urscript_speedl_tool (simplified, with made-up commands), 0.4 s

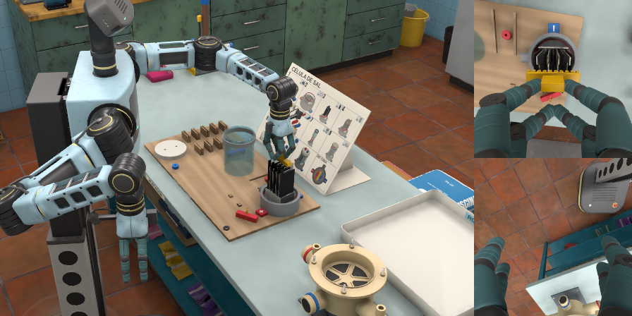R -223 930 1063, 0 100 0, -10 0 100, 112, tips 19 -66 131, 19 66 131, -19 66 131, -19 -66 131. L 128 1028 1653, 0 100 0, 61 0 -79, 21, tips 18 18 130, 19 -19 131, -19 -3 130, -19 7 130. Base. Camera 1248, 0 53 85, 100 0 0

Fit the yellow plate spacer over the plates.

right: speedl(in_tool([0.000, 0.000, 0.000, 0.00, 0.00, 0.00]), a=5)
right: rq_move(0)
right: set_thumb([0.000, 0.000, 0.000])
right: set_index([0.000, 0.000, 0.000])
right: set_middle([0.000, 0.000, 0.000])
right: set_ring([0.000, 0.000, 0.000])
left: speedl(in_tool([0.001, 0.001, 0.024, 0.00, 0.00, 0.00]), a=5)
left: rq_move(240)
left: set_thumb([0.000, 0.000, 0.000])
left: set_index([0.000, 0.000, 0.000])
left: set_middle([0.000, 0.000, 0.000])
left: set_ring([0.000, 0.000, 0.000])
set_base([0.000, 0.000, 0.000])
